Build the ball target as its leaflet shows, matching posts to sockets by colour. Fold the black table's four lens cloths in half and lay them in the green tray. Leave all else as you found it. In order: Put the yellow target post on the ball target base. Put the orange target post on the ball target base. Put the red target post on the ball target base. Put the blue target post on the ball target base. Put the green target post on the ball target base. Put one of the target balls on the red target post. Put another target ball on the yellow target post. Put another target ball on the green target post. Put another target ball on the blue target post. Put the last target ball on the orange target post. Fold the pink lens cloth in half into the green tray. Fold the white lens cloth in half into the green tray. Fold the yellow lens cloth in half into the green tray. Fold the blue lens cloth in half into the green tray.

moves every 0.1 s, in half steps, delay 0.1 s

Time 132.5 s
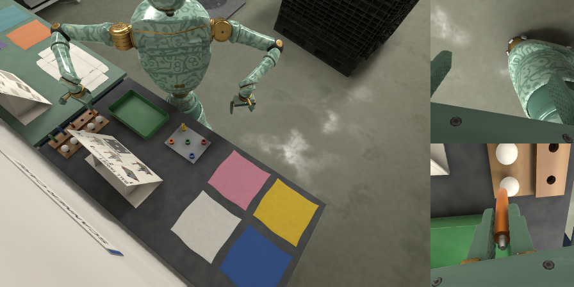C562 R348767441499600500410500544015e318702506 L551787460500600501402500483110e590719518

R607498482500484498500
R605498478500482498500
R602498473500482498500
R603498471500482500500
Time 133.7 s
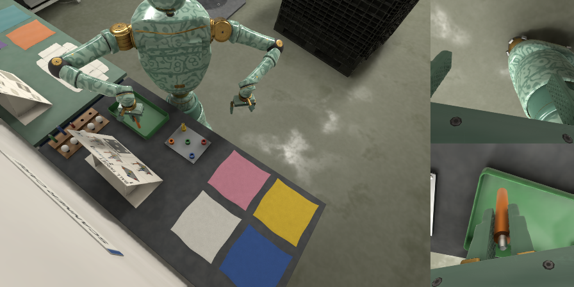C562 R410767424499600501400499507015e340697445 L551787460500600501402500483110e590719518

R605502472498482500500
R605502472498482500500
R603500469498480498500
R601502471498482498500
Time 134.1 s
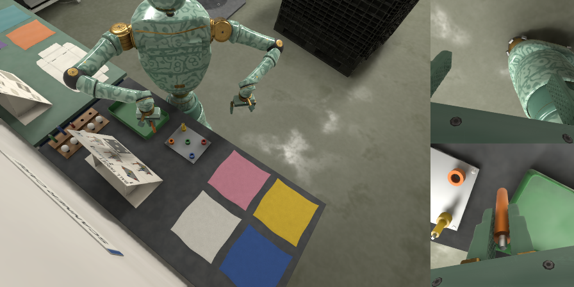C562 R435768417499600501400499492015e366697428 L551787460500600501402500483110e590719518

R590508475498484498500
R573514480498486498500
R543522487
R516530493
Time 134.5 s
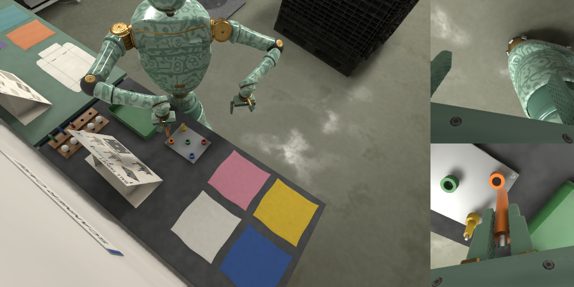C562 R450770414500600501402500483015e379699424 L551787460500600501402500483110e590719518

R501522496
R498508500500500500500
R498500500
hold
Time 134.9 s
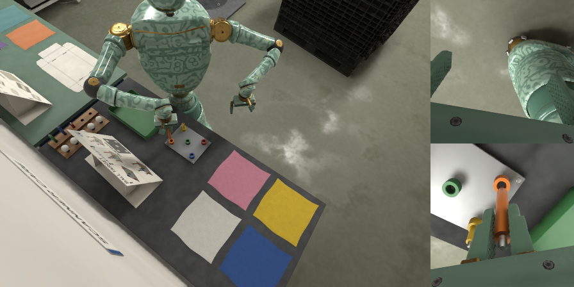C562 R451774413500600500402500483015e381702423 L551787460500600501402500483110e590719518

hold
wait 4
R500510502
R500524502
R500532502
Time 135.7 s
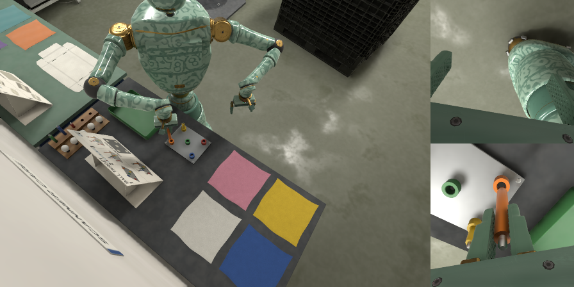C562 R450775413500600500402500483015e381704423 L551787460500600501402500483110e590719518

R502530500498500500500
R502526500
R500520502
hold
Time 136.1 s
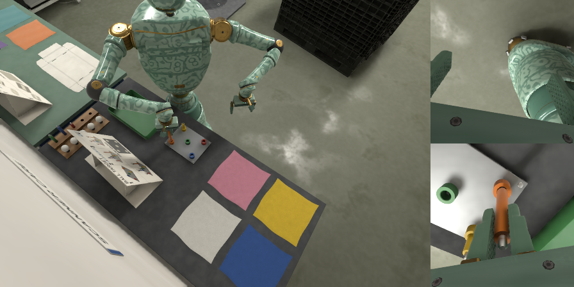C562 R451781413500600500402500483015e382707424 L551787460500600501402500483110e590719518

R500502502
hold
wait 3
R500504500500498500500
R500508500502498500500
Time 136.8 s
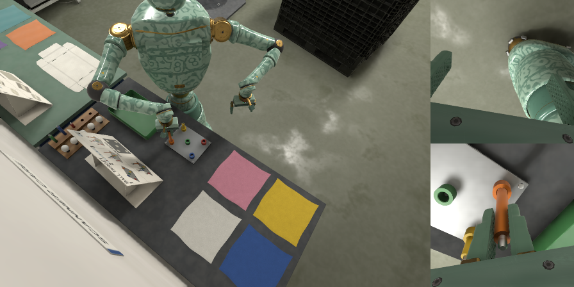C562 R451783413500600500402500482015e382708424 L551787460500600501402500483110e590719518

R500510500
R500510500
R500512500
R500512500
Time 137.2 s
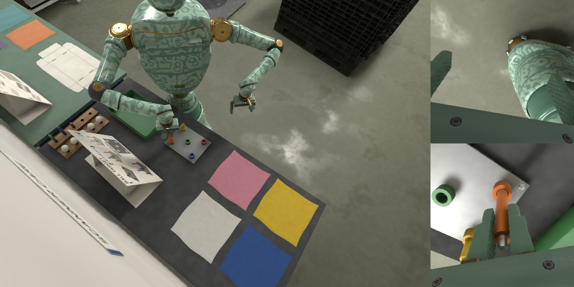C562 R451785413500600501402500482015e382709424 L551787460500600501402500483110e590719518

R500510500
R500510500
R500510500
R500510500
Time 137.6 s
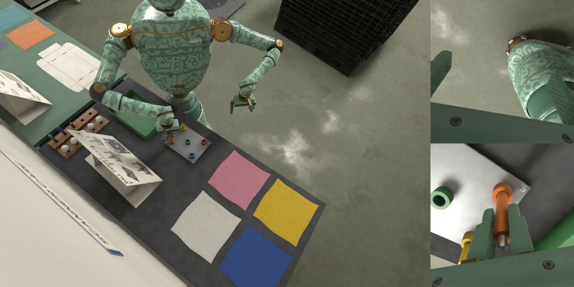C562 R451787413500600501402500482015e383711424 L551787460500600501402500483110e590719518

R500510500
R500500500
hold
hold
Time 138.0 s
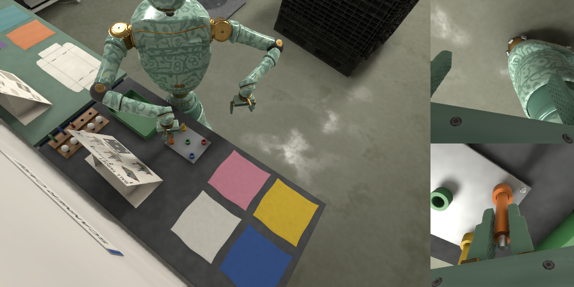C562 R451788413500600500402500482015e383711424 L551787460500600501402500483110e590719518

hold
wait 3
R500502500
R500508500
R500512500
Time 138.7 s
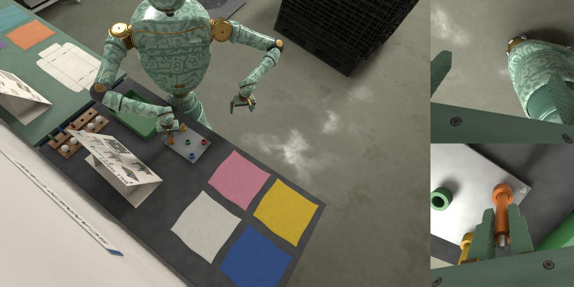C562 R451788413500600501402500482015e383711424 L551787460500600501402500483110e590719518

R500514500
R498516500
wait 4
R500510500
R500504500500500500531
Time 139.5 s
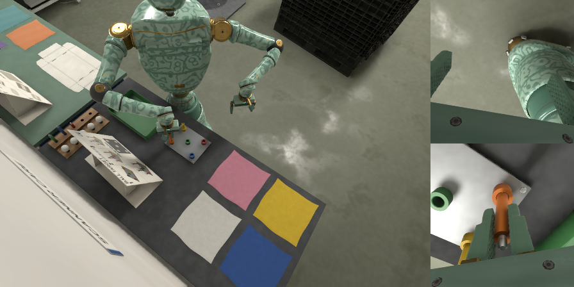C562 R451788413500600501402500482015e383711424 L551787460500600501402500483110e590719518

R500502500
hold
hold
hold
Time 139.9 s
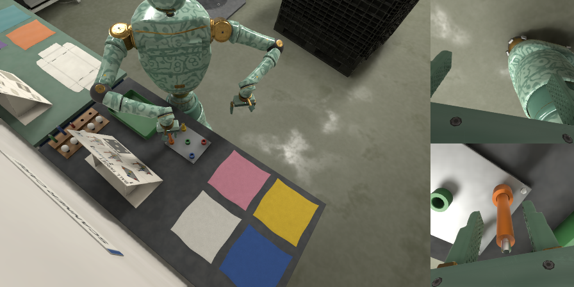C562 R451788413500600501402500482046e383711424 L551787460500600501402500483110e590719518

hold
R498474500
R496446501
R487428504498502500500
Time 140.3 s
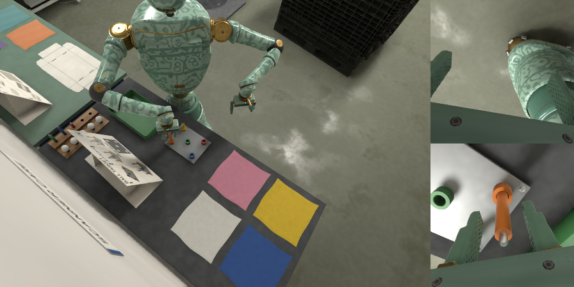C562 R450783413500600500402500482046e382708424 L551787460500600501402500483110e590719518

R474430508500504500500
R447450513500510500500
R423474521500514500500
R404492526500518500500
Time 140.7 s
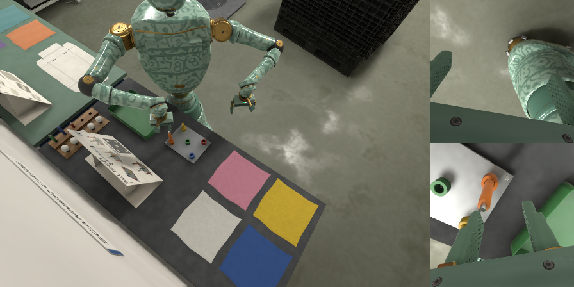C562 R441772416501600499401500488046e371700426 L551787460500600501402500483110e590719518

R398498527502518500500
R397500529502520500500
R397500529502520502500
R397500529502518502500
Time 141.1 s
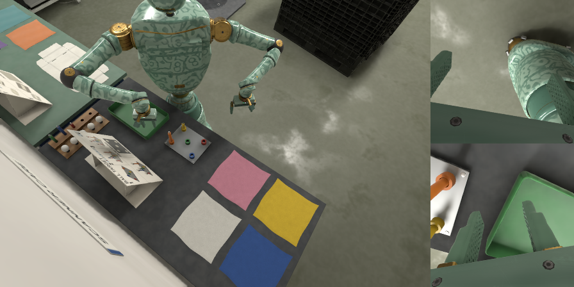C562 R419772421501600499400501502046e351699436 L551787460500600501402500483110e590719518

R397500531500518502500
R397500531500518500500
R399500533502518500500
R398500535502518502500
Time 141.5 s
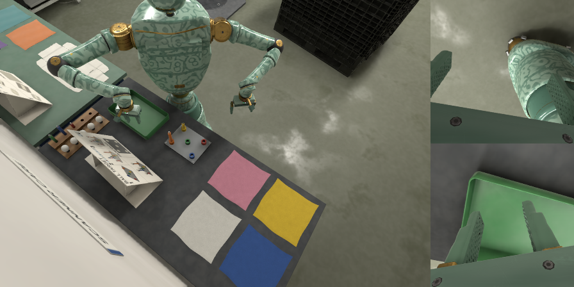C562 R398772427501600499401501515046e333699454 L551787460500600501402500483110e590719518

R398500535500520502500
R399500533500520502500
R399502533502518500500
R399502531502518500500
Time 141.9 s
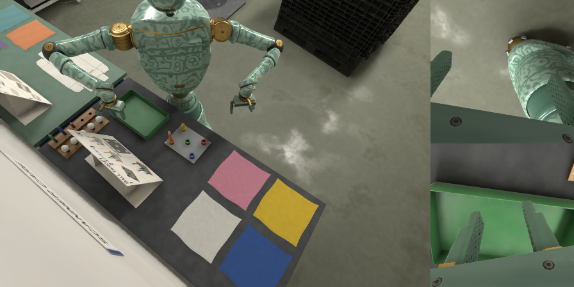C562 R380772433500600499404501527046e323700471 L551787460500600501402500483110e590719518

R398500525500518502500
R398500516500516502500
R397500508502514502500e492502578
R395500498502514502500e495506560
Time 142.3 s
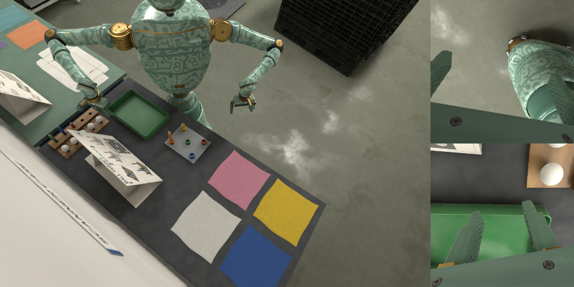C562 R355772438500600499408501539046e318700498 L551787460500600501402500483110e590719518

R396500492500514500500e500508547
R394500489500514500500e500506533
R394500489500514502500
R394500489500514502500
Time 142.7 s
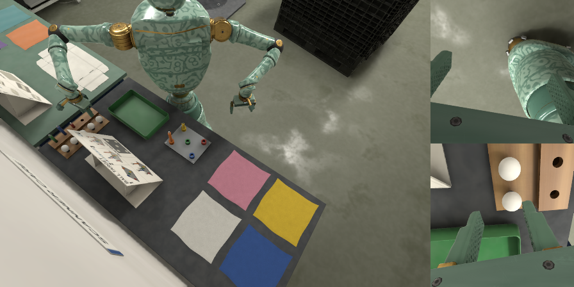C562 R333772436501600500412501548046e318701505 L551787460500600501402500483110e590719518

R394500489500514502500
R396502490500514502500e499504496
R402506489500512502500e498506487
R428524491500508502500e497504481
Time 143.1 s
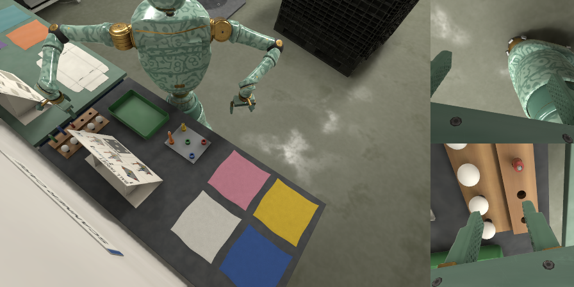C562 R312773434501600500418501557046e318701505 L551787460500600501402500483110e590719518

R456542494499506504500e498502479
R482548499e499504482
R494542499500500502500e500504486 Le498502500
R500526500
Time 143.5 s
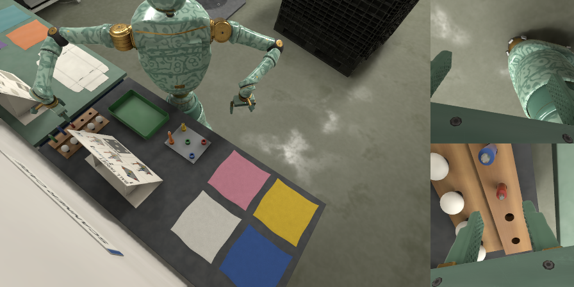C562 R306782434500600500419500559046e318702501 L551787460500600501402500483110e590720518

hold
hold
hold
hold
hold
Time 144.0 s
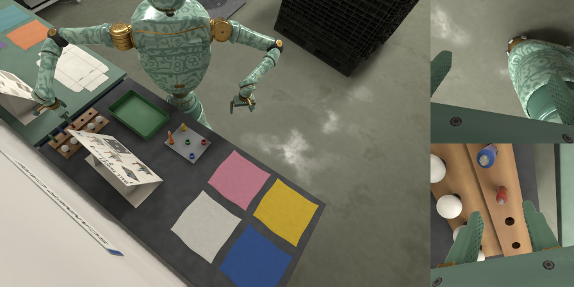C562 R306783434500600500419500558046e318702500 L551787460500600501402500483110e590720519

R500512502
R500528502
R500542500
R500550500
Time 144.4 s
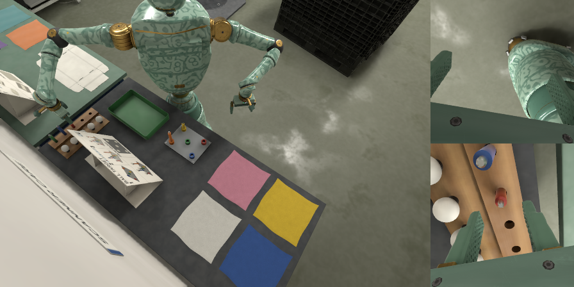C562 R306788434500600500419500558046e318702498 L551787460500600501402500483110e590720519

R500548500
R500542500
R500534502
R500524502
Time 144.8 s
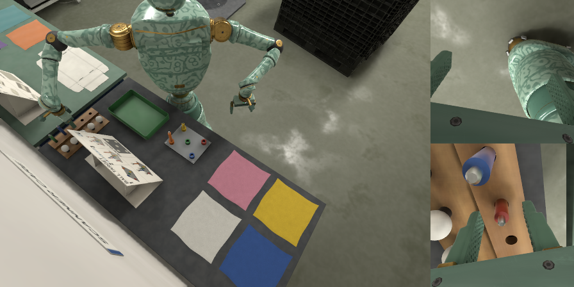C562 R306797434500600500419500558046e318702493 L551787460500600501402500483110e590720519

R500512500
hold
hold
R500498502500500500460
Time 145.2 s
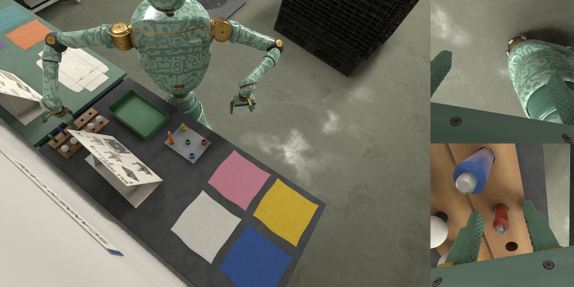C562 R306799434500600500419500558046e318702491 L551787460500600501402500483110e590720519

R500500500500500500460
R500500500500500500460
R500500502500500500484
hold
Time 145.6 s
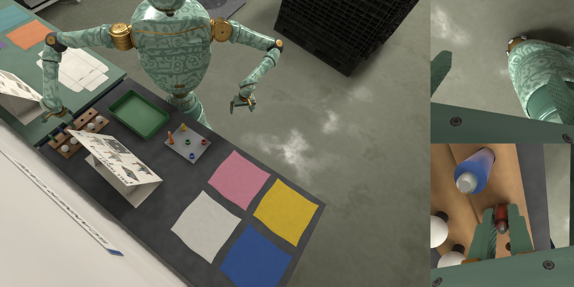C562 R306799434500600500419500558014e318702491 L551787460500600501402500483110e590720519

hold
R500474500
R502444500
R504418501
R508406499502500498500
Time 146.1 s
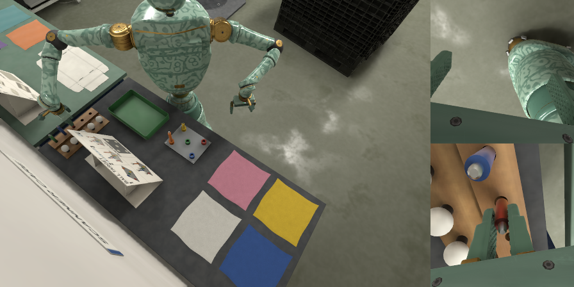C562 R306789434500600499419500558014e318701498 L551787460500600501402500483110e590720518

R522412500502498498500
R542430503502494498500
R570454506500490500500
R592474508500488500500
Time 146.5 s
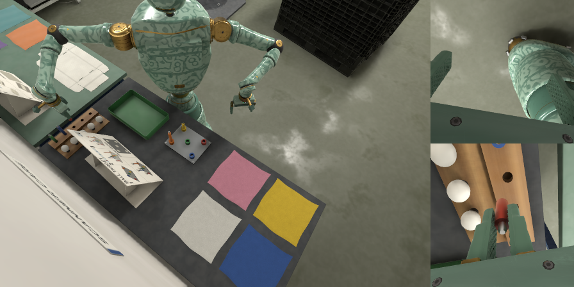C562 R312775434500600500417500556014e318700503 L551787460500600501402500483110e590720519

R604486510500488498500
R608490511503486496500
R610492511502486498500e498500489
R612492512500486498500e499504482
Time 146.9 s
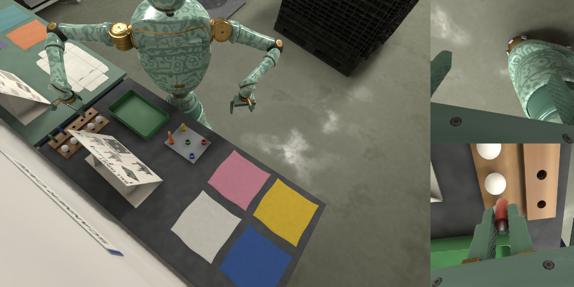C562 R336772437499600500412499547014e318698504 L551787460500600501402500483110e590720519

R612492510500486498500e500502467
R610492509500486498500e499502457
R609490501500484498500
R609490495500484498500
